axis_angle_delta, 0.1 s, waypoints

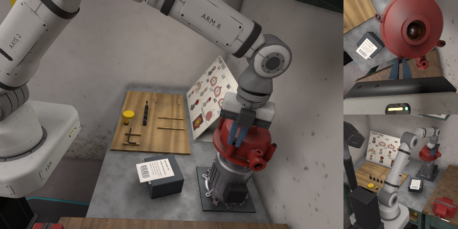R 680 -20 290, 0 0 -100, 97 -24 0, 9. Base. Camera 507 -429 637, 1 82 -58, 99 7 11

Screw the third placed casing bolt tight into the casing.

position: -0.2 0.2 0.0; rotation: 0.00 0.00 -1.00 30.9; gripper: 0.0
base: -0.1 0.0 0.0
